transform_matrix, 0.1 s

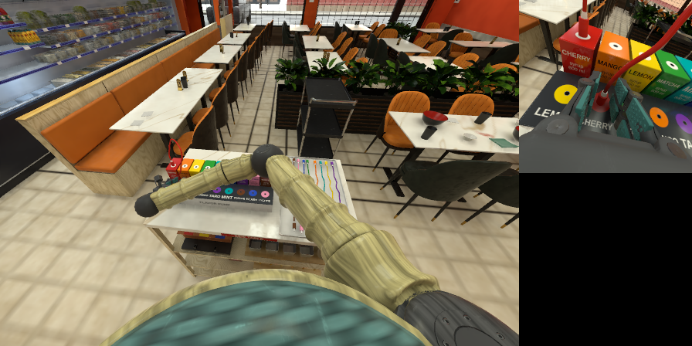R 786 258 1006, 85 -27 -46, -30 -95 0, 27. Base. Head -11 46. Camera 129 -16 1688, 68 -14 -72, -19 -98 0
matrix: 0.435 -0.300 0.849 0.786 -0.137 -0.954 -0.267 0.258 0.890 0.000 -0.456 1.006; gripper: 0.027
base: 0.000 0.000 0.000
head: -0.196 0.801

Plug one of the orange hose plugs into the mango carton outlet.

matrix: 0.438 -0.300 0.847 0.766 -0.137 -0.954 -0.267 0.258 0.889 0.000 -0.459 1.017
